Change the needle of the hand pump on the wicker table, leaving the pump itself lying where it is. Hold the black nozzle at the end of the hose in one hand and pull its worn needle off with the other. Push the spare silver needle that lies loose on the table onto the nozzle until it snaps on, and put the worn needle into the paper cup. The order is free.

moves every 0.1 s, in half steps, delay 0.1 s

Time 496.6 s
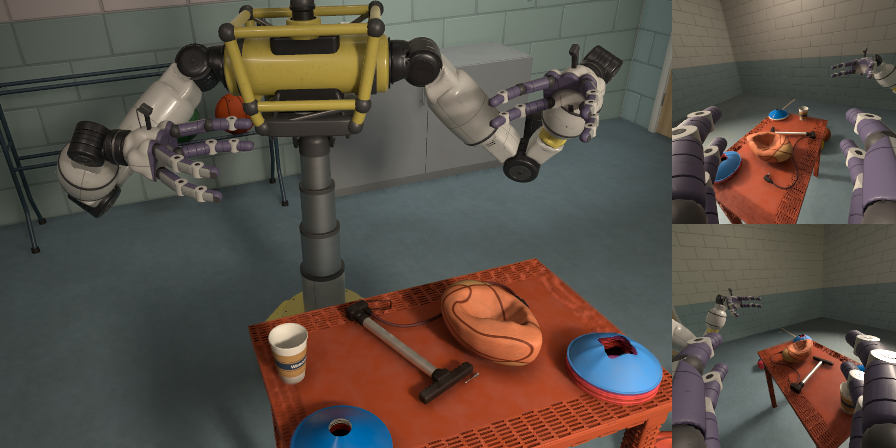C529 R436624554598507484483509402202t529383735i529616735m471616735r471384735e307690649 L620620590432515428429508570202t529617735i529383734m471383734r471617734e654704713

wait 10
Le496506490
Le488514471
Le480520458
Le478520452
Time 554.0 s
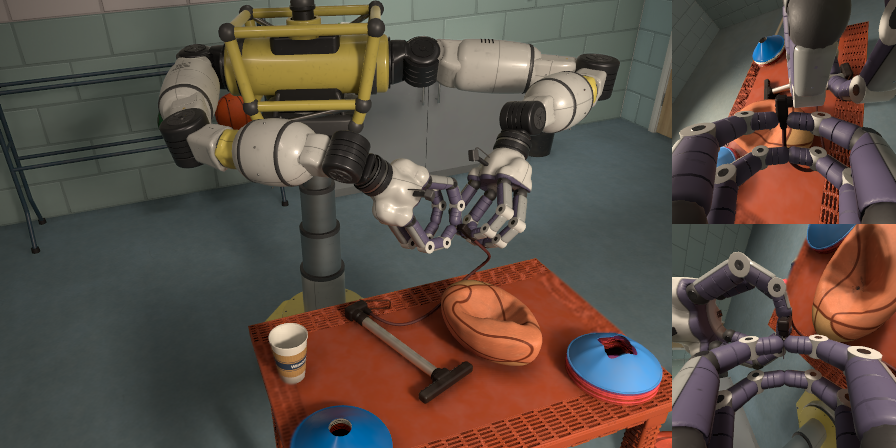C529 R560671548570567526458567439000t529487710i529513711m471509709r471491709e404626591 L576677538459567438448539576010t530516711i529481711m471499707r471517708e687623680

R491510516498504495500
R493508512
Li500532479
R498504506
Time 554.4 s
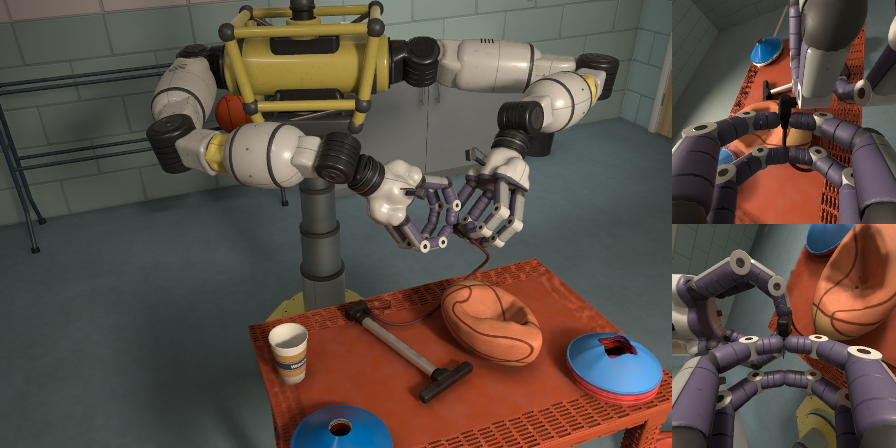C529 R559672550573565522458567439000t530487710i529513711m471509709r471491709e396629590 L575677539459567438450540577010t530518711i529483711m471499707r471517708e687623680

hold
hold
R500500500
R504498495
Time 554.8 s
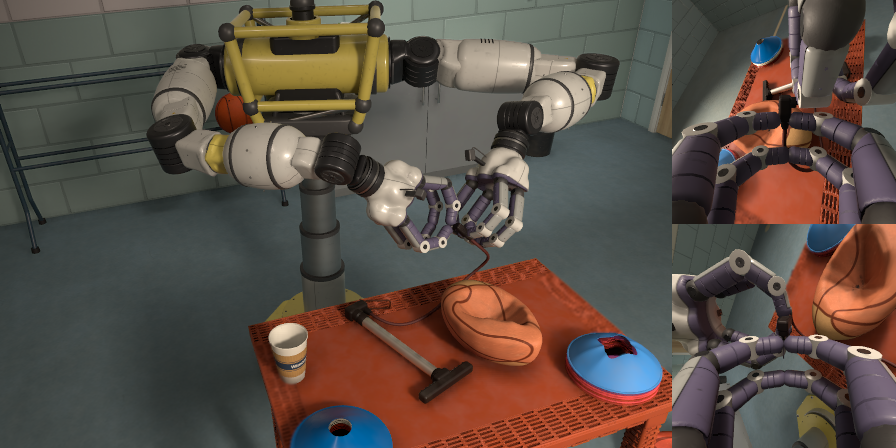C529 R559672550573565523459568439000t530487710i529513711m471509709r471491709e396629590 L575677539459567438450541577010t530518711i529483711m471499707r471517708e687624680

R504498495
hold
R500500500
hold
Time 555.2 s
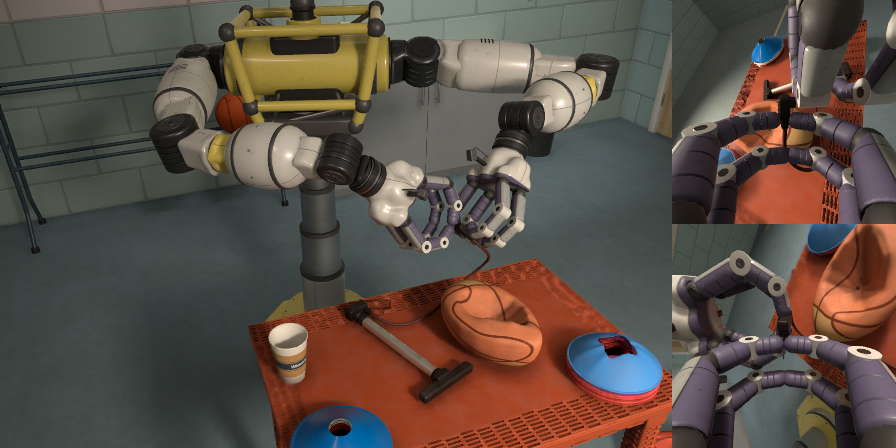C529 R560672550572565523459568439000t529487710i529513711m471509709r471491709e398629591 L575677539460567438450540576010t530518711i529483711m471499707r471517708e687623680

Rt500516490i500475484m500476485r500524485
Rt500505497i500491496m500491496r500509496
Rt500499500i500501500m500501500r500499500
Rt500497500i500503500m500502500r500498500
Rt500495500i500506500m500504499r500496499
Rt500485500i500515500m500514500r500486500 L500500500t500477485i500532480
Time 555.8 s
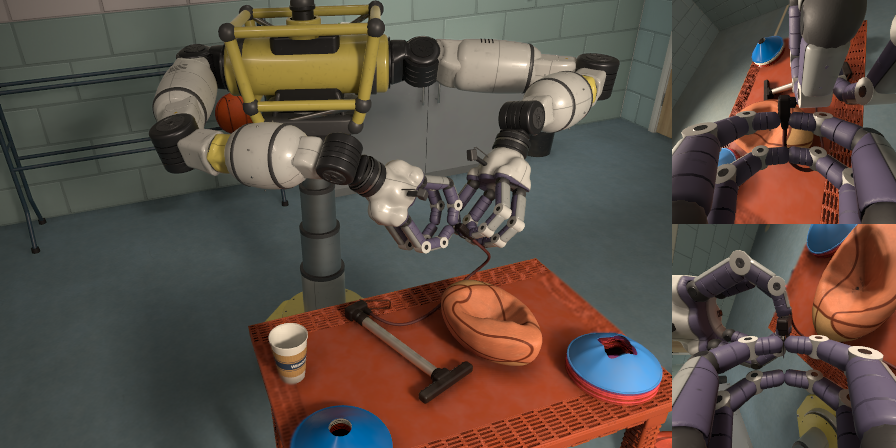C529 R560672550572565523459568439003t529486710i529514711m471512710r471489710e398629591 L575677538460567438449540576010t530518711i529483711m471499707r471517708e687623680

Rt500489500i500511500
Rt500493500r500489501
hold
hold
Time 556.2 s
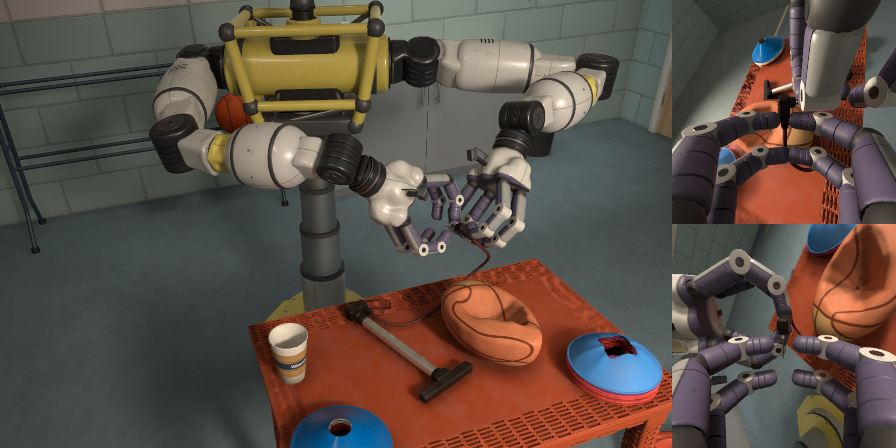C529 R560672550572565523459568439027t529474711i529526711m471525711r471475711e398629591 L575677538460567438449540576010t530518711i529483711m471499707r471517708e687623680

Rt500501500
hold
R498500499
R489492496
R479480494
R463464489
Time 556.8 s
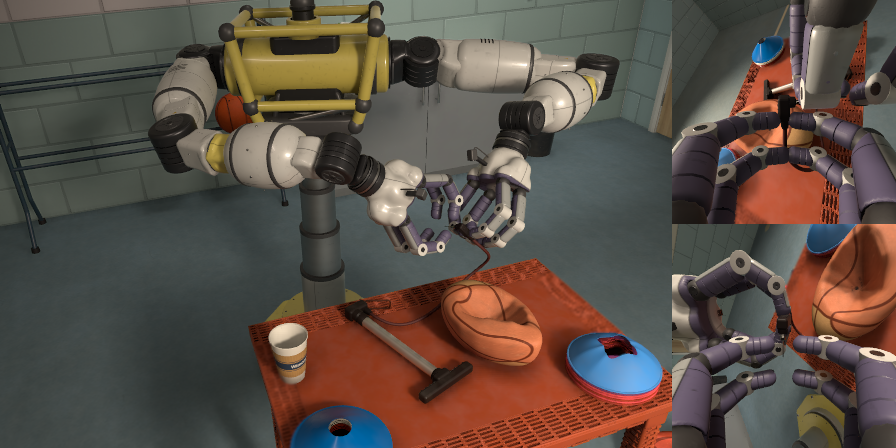C529 R558671549572565523459568439026t529474711i529526711m471525711r471475711e397629590 L576677538459567438449540576010t530518711i529483711m471499707r471517708e687623680

R453454488
R442440488
R434428488
R430422491 L506504502504496500500
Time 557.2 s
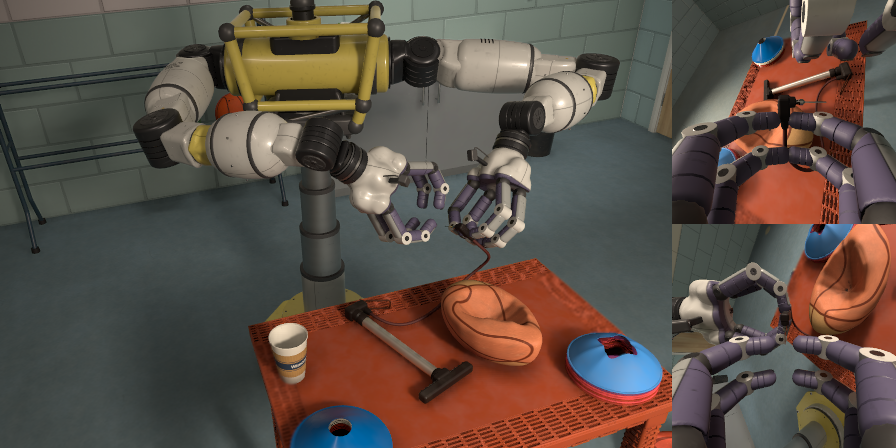C529 R548660547573565522458567439026t529474711i529526711m471525711r471475711e389624590 L575677538459567438449540576010t530518711i529483711m471499707r471517708e687623680

R432422492e451460499 L511508504510490497500
R438424492e457456500 L521516506516482498500
R445436493 L526522510522478498500e493504475
R461452495 L534528512527474498500
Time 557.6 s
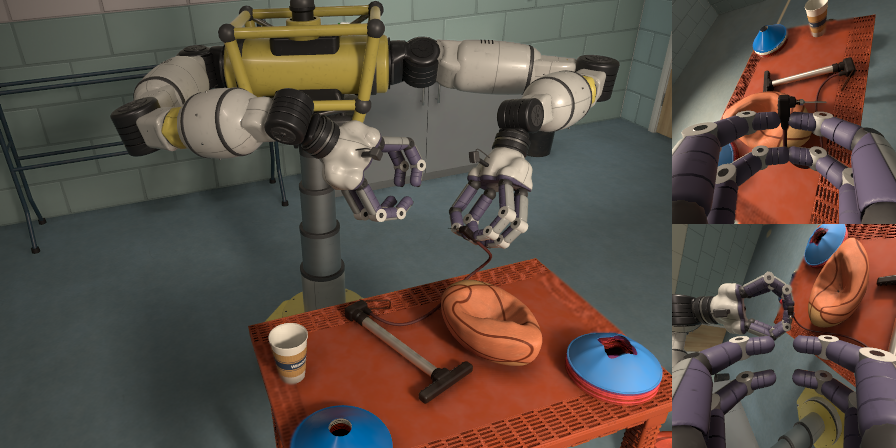C529 R535645545573565522458567439026t529474711i529526711m471525711r471474711e378616589 L579680540465572440443534575010t530518711i529483711m471499707r471517708e687624678

R475466497 L535524510527472496500
R487490501 L535530514530470495500
L537530511528470494500t500477484i500531481
L537528511530470495500
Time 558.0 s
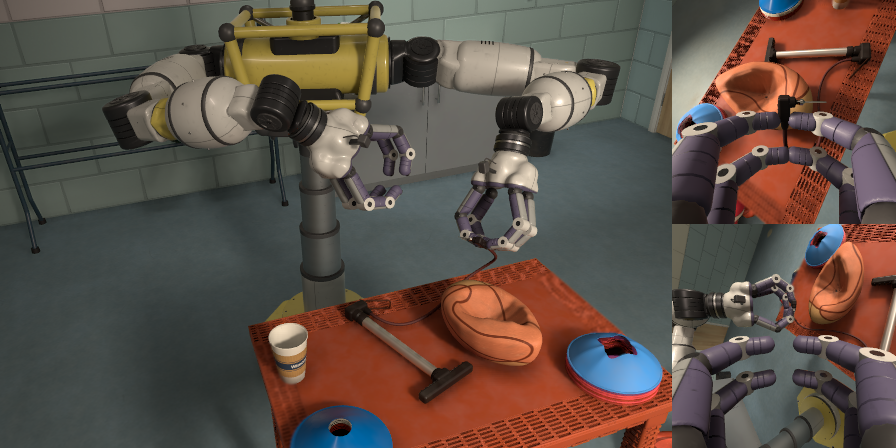C529 R530640545572565523458567439026t529474711i529526711m471526711r471474711e373612590 L587686543477583450429521567010t530518711i529483711m471499707r471517708e685625673

L536528512530470495500
L537530511530470495500
R500500500 L537530511530470495500
L537530511530470495500
